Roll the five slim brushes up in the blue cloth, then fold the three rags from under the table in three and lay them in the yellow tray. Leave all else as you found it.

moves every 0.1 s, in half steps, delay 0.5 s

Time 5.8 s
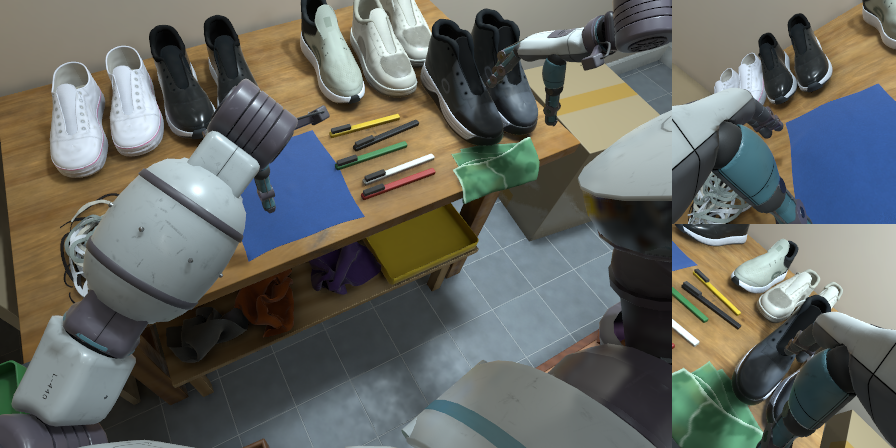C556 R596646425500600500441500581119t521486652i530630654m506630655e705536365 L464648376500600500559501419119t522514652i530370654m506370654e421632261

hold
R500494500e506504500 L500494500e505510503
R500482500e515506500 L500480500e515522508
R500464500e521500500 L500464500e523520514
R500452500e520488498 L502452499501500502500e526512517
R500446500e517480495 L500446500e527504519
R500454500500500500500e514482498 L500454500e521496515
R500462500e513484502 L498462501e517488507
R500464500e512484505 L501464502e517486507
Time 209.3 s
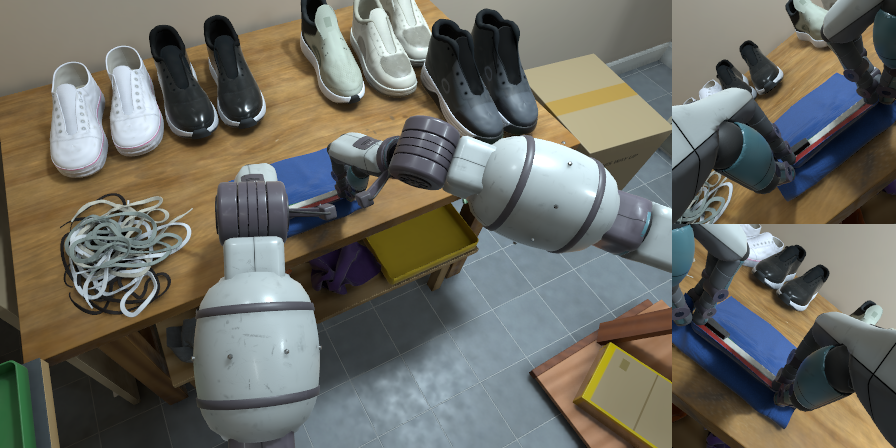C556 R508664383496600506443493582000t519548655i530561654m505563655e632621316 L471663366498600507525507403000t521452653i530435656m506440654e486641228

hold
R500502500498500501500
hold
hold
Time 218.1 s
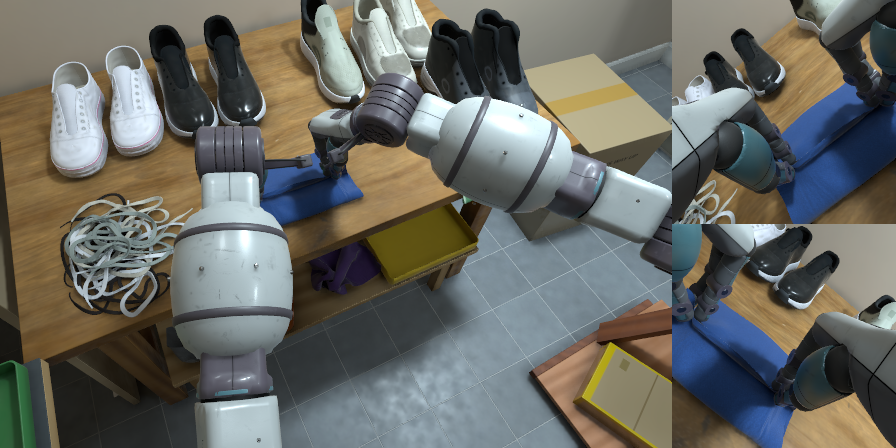C556 R502666397499600500443500582000t519548655i530561654m505563655e619616321 L464664380500600500525500403000t521452653i530435656m506440654e479631243

R507494488 L507496488
R507496488 L507498488
R505498490 L503498491
R502498493 L502498493
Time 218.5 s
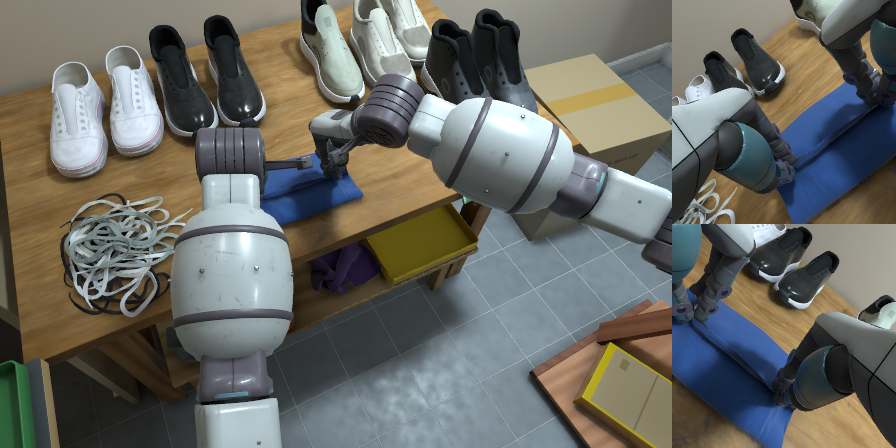C556 R502665396499600500443499582000t519548655i530561654m505563655e620616321 L465664379500600500525500403000t521452653i530435656m506440654e479631242

hold
hold
hold
hold
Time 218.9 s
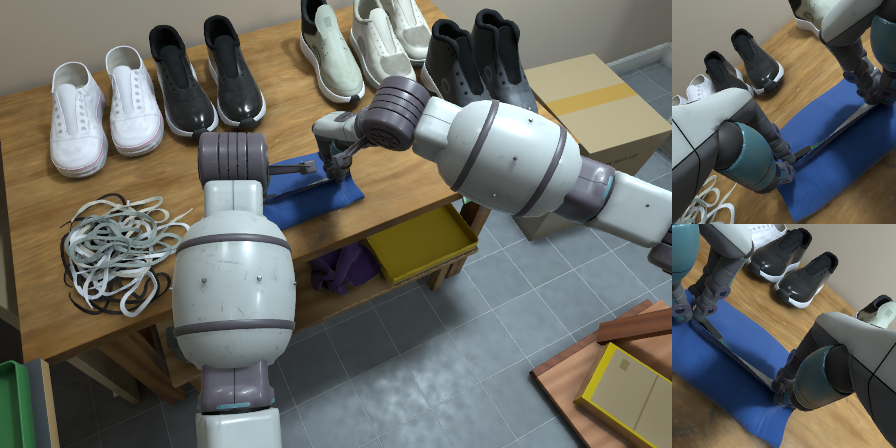C556 R504664394499600500443499582000t519548655i530561654m505563655e622617321 L466663377500600500525500403000t521452653i530435656m506440654e479632240

R499500502t504517495i500494498m501498499 Lt501490497i500508497m499499500
R497500505t503497499i500512502m500514501 L499498502t500512501i501485502m499478503
R496498507t503475500i500532502m500530501 L497498505t500537501i500462501m499456502
R495498510t503471500i500537500m500534500e494490508 L498498507t501544500i500450499m500455500
R495496510t501470499i500529498m501523499 L498498507t500534499i499466497m501472498
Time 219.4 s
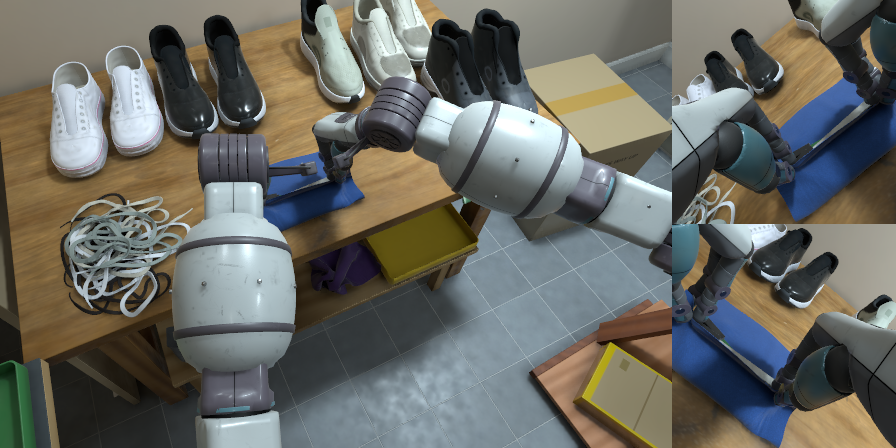C556 R504664394499600500443499582000t519548655i530561654m505563655e622617320 L466663376500600500525500403000t521452653i530435656m506440654e479633239

R495494510t500485498i500514497m501511498 L497498505m501485498
R495494510i500504499m500504499 L499496504
R495494510 L499494502i500499500
R495494512 L499494502
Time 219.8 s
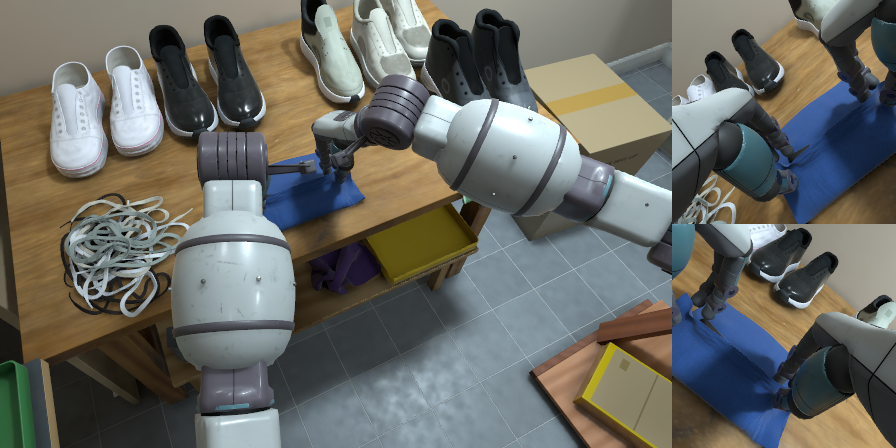C556 R503664395500600500443500582025t521536655i530580658m505583656e621617321 L466663377500600500525500403044t521474655i530410658m505409657e479632240

R497498511 L499496502
R497498511 L502496501
R497498511 L504494501
R497498511 L506496498
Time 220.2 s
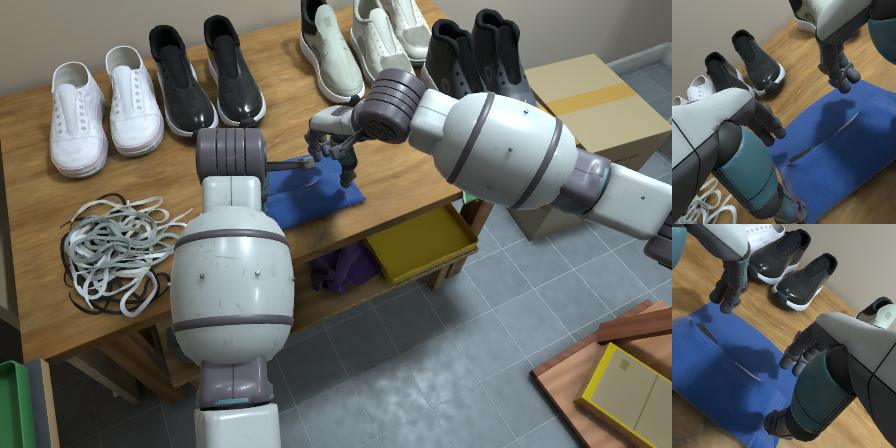C556 R502663397500600500443500582064t521516653i530600654m506600654e620615322 L465662378500600500525500403091t521498653i530386655m506387655e479632241

R497498511 L508498498
R498498513 L508500498
R496498514 L508500498
R495500512 L506498498
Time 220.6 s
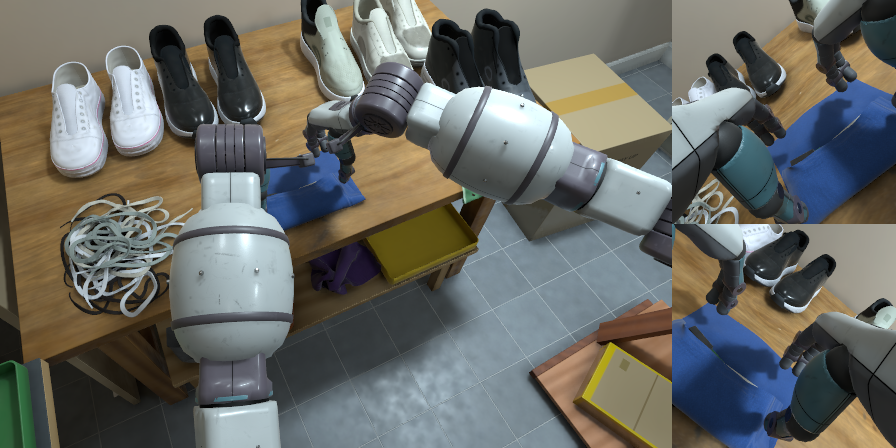C556 R501662399500600500443500582064t521515653i530600655m506601654e618614323 L466661378500600500525500403092t521498653i530386655m506386655e479631242

R497500511 L506500498
R497500511 L506500498
R497498511 L508500498
R497500511 L508498498
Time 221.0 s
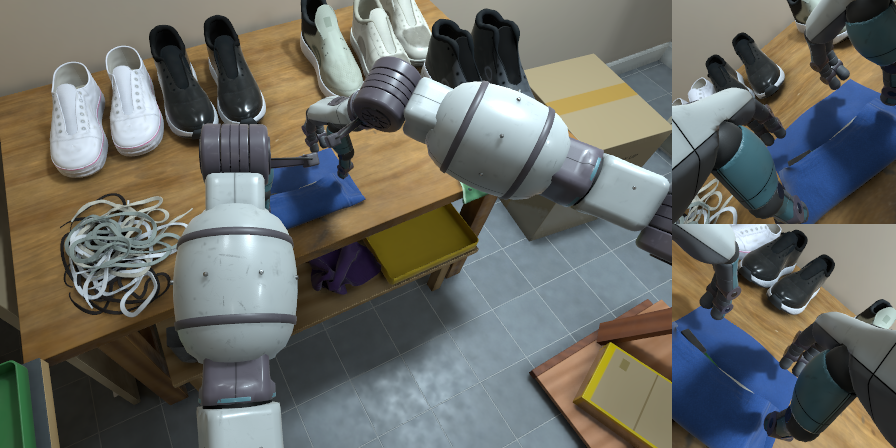C556 R501662402499600500443500582064t521515653i530600655m506601654e616613324 L467660378500600500525500403092t521498653i530386655m506386655e480632241

R498500513 L508498498
R495498512 L506500498
R497498511 L506500498
R498500509
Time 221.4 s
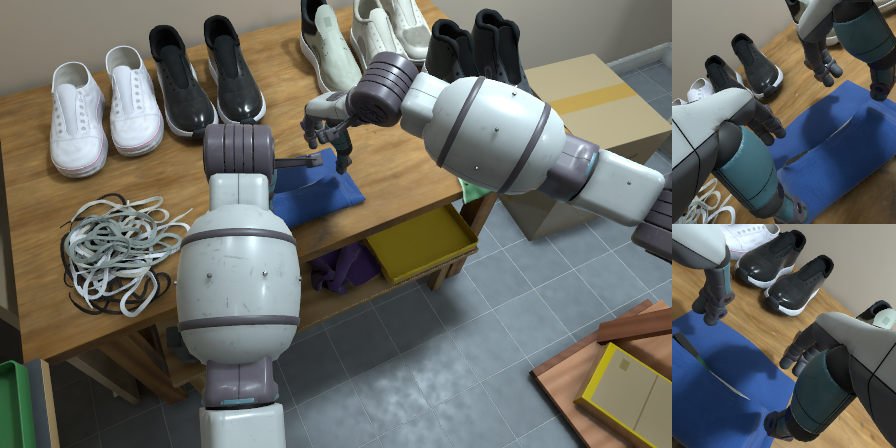C556 R500662405499600500443500582064t521515653i530600655m506601654e614612325 L469660377500600500525500403092t521498653i530386655m506386655e480632241

R500502506 L504500499
R499500502
hold
hold
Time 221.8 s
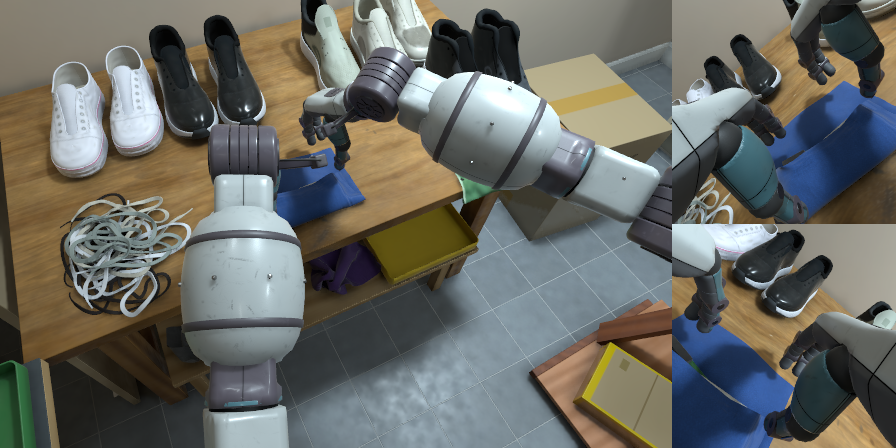C556 R499661407499600500443500582064t521515653i530600655m506601654e613610325 L470660377500600500525500403092t521498653i530386655m506386655e481633240

R502500491t500497500i500503500m500503500 L500500500501498496500t500504500i500496500m500495500
R505498482t500494500i500506500m500506500 L500500500502498491500
R510496470t500491500i500509500m500509500 L500502500503496489500
R512496465t500492500i500508500m500508500 L500502500506494486500m500499500e491502490
R509498462497502503500 L502502499506494484500
